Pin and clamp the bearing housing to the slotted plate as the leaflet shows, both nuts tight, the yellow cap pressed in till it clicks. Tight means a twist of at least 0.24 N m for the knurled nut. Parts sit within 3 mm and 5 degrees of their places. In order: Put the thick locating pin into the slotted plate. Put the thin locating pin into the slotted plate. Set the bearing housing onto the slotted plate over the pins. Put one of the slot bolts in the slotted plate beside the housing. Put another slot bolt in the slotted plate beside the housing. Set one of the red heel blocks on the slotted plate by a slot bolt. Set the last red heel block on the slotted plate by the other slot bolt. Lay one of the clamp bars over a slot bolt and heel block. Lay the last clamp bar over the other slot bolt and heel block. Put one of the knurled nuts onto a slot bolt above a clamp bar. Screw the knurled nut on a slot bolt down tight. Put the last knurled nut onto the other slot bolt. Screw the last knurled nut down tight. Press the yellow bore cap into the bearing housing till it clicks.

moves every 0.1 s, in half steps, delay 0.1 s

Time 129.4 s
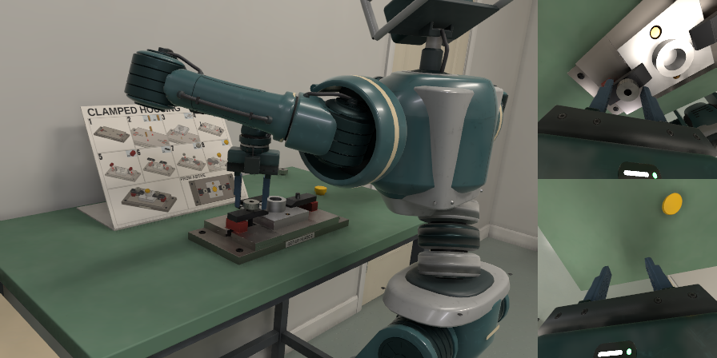C516 R581581606500600500429500570060e654530590 L497591511500600500600500502049e456518450

L500498500502392500500
L500498500500414500500
L502500500500458500500
L500500502500488500500
L500500500
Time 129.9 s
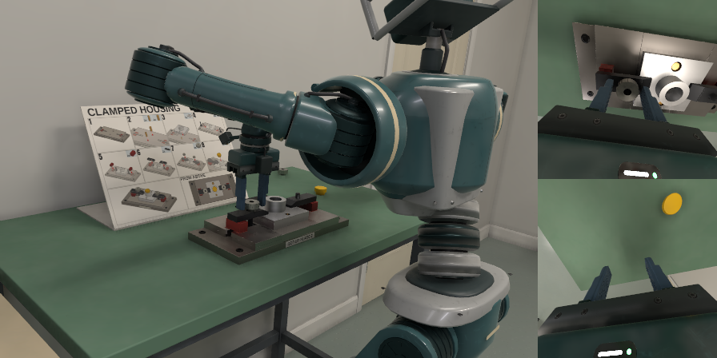C516 R581581606499600500429500570060e655531590 L497590511500600500577500564049e456517450

hold
hold
L500502500
hold
L500502500
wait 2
L500502500
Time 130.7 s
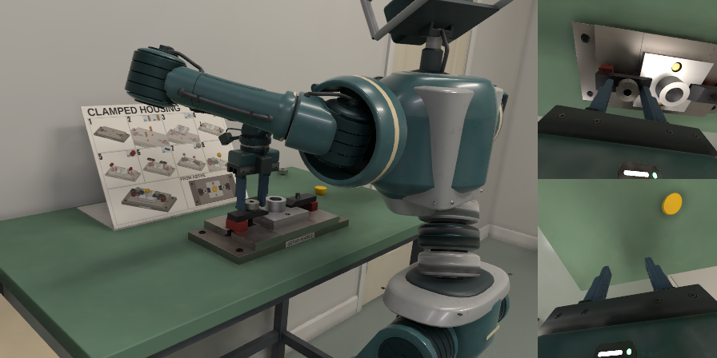C516 R581581606499600500429500570060e655531590 L497591511500600500577500564049e456517450

L502504500500500500474
hold
hold
hold
L500500500500508500500
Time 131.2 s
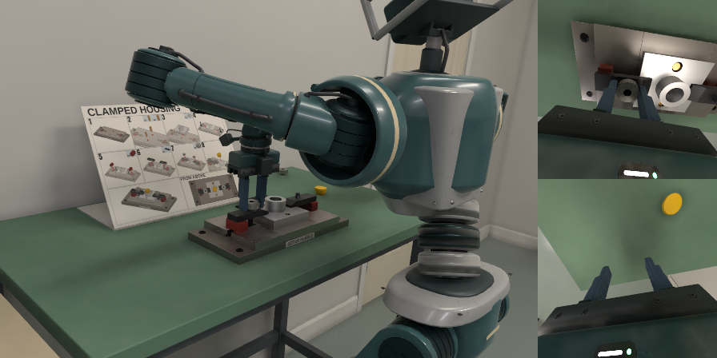C516 R581581606499600500429500570060e655531590 L497591511500600500577500564036e456518451

L500500500500546500500
L500500500500586500500e500500500
L500500500500608500500
L500500500500612500500
L500500500500614500500e500504500
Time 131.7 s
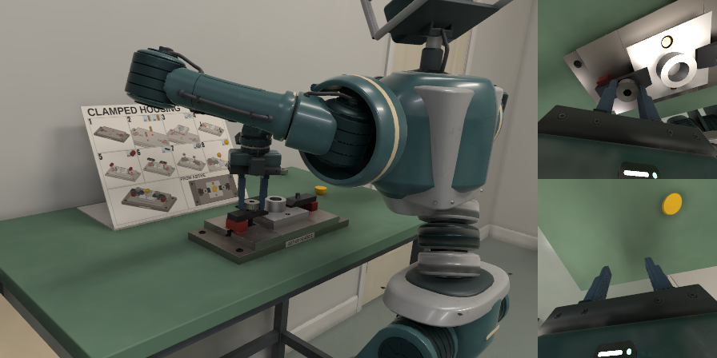C516 R581581606499600500429500570060e655530590 L497591511500600500600500508036e456518450

L500500500500614500500
L500500500500614500500
L500500500500612500500e500502498
L500500500500614500500
L500500500500614500500
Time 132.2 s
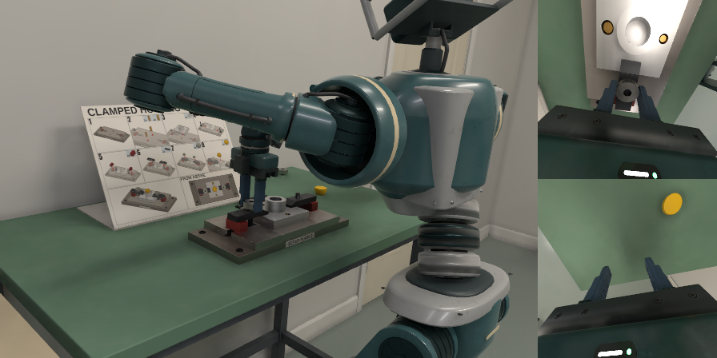C516 R581581606500600500429500570060e655530590 L497591511500600500559500419036e456519450

L500500500500614500500
L502500500500614500500e500500502
L502500500500614500500
L502500500500614500500
L502500500500614500500
